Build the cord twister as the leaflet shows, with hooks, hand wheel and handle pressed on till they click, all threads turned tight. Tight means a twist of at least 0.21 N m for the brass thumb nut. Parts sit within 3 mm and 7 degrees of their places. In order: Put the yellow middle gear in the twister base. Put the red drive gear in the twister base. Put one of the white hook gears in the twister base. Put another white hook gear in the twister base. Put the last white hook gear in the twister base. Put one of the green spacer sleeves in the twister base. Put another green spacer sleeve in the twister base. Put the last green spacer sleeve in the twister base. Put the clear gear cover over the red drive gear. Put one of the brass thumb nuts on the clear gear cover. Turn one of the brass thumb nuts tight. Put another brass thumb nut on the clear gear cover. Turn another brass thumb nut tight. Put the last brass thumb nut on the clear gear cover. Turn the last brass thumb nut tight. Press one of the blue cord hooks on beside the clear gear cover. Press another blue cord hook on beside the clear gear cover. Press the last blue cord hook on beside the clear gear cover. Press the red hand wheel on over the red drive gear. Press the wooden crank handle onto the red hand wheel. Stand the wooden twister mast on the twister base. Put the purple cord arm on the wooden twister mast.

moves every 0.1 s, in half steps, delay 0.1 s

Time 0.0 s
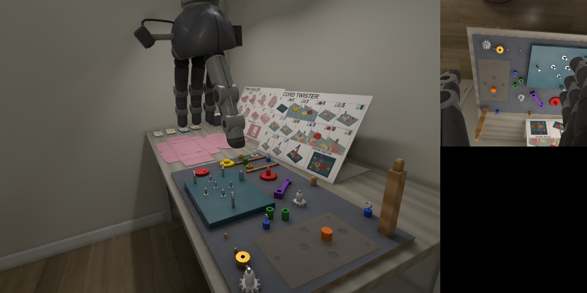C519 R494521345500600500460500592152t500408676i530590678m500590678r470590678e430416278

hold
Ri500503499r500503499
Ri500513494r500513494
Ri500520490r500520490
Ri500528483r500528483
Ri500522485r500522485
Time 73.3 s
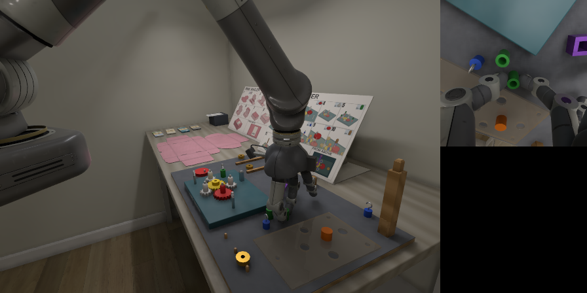C519 R534584367500600500563500577013t500480675i530615664m500517677r470612667e474436368

R498470501i500492505r500495503
R488458503500504500500i500492505r500498501
R477446507500508500500i500492505
R456442513500514500500i500492504r500497502
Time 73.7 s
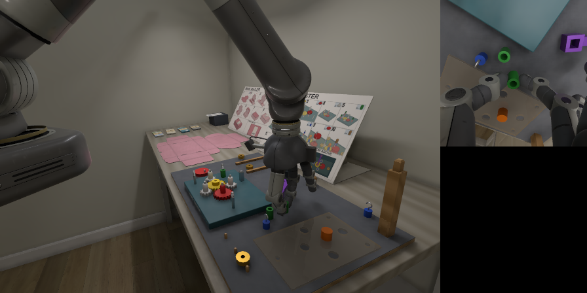C519 R533577367500600500564500577013t500480675i530606671m500517677r470606671e470431368

R435446519500520500500
R421458521500524500500i500495502
R413472523501528502500
R417482522499526502500i500497501r500500499
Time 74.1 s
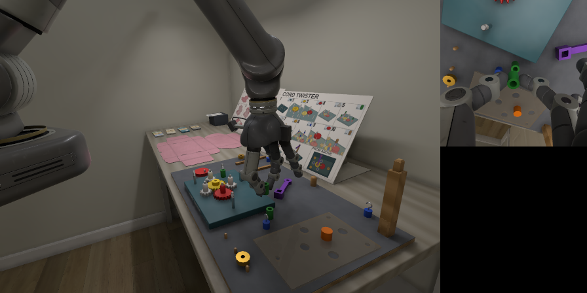C519 R520566371501600500574499567013t500480675i530597675m500517677r470604673e456420369

R429488521499522502500
R448498515501516502500r500499500
R469508507501510502500r500495502
R486510502r500493503
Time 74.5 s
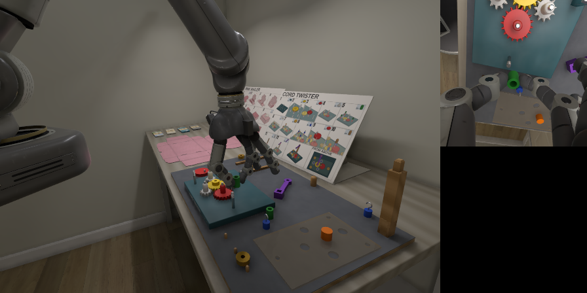C519 R504563375501600500585499553013t500480675i530594676m500517677r470603672e446414371

R494506502499502502500
R498502501m500493498r500495502
R500500500500500500500
hold
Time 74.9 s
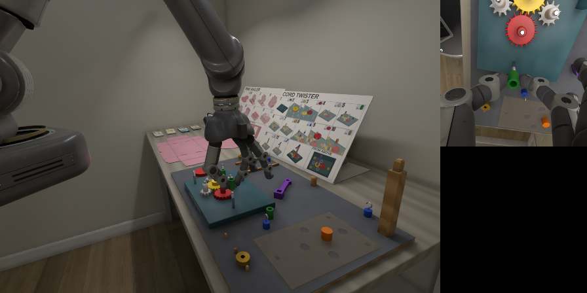C519 R502565375500600499586501551013t500480675i530594676m500517677r470596675e446414372

hold
R500508500
R502516501501500498500
R502516501
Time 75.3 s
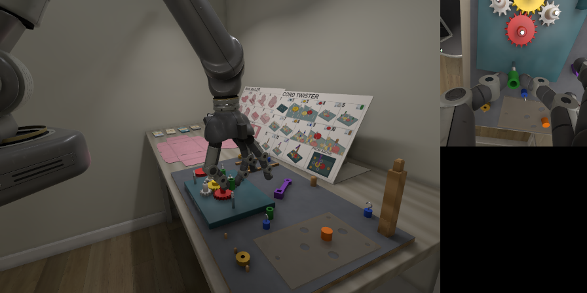C519 R502565375500600500586500551013t500480675i530594676m500517678r470595676e446414372

R498512501
R498514501e507508510
R500518500
R500522500
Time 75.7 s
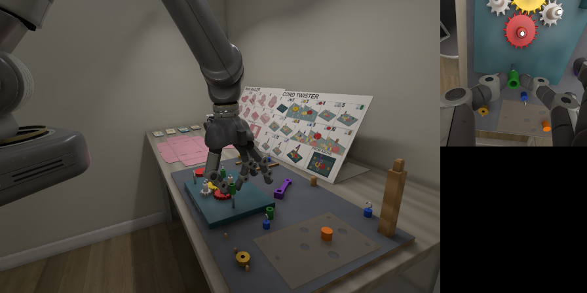C519 R502569375501600500586499551013t500480675i530594676m500517678r470595676e449416373

R499526498
R500528500
R501530502
R500528500
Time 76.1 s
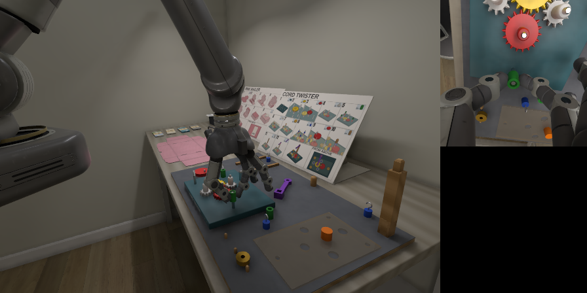C519 R502574375501600500586499551013t500480675i530594676m500517678r470595676e453419375

R500522500
R500512500
R500504500
hold
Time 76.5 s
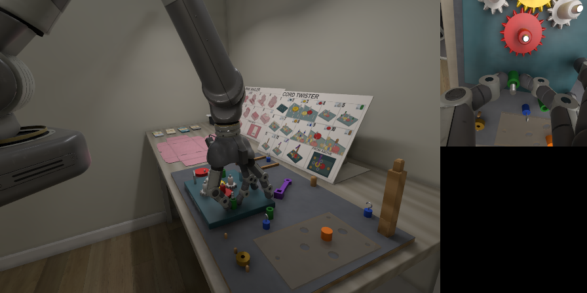C519 R502579375501600500586499551013t500480675i530594676m500517678r470595676e456422375

hold
Rt500502499m500496499
Rt500500501m500499500
Rt500498500m500502500
Rt500497500m500503500
Rt500496500m500504500
Rt500495500i500509496m500505500r500509496
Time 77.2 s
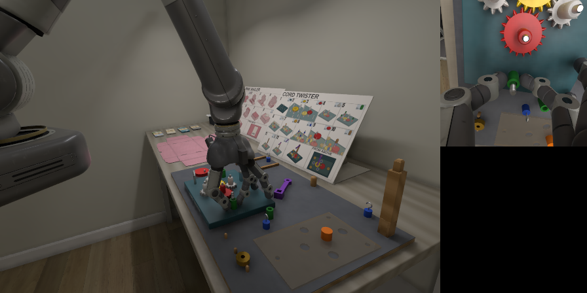C519 R502579375501600500586499551018t500478675i530594676m500519678r470595676e456422375

Rt500497500i500516491r500519490
Rt500498500i500517491m500503500r500520489
Rt500499500i500516490m500502500r500517488
Ri500513491r500512490
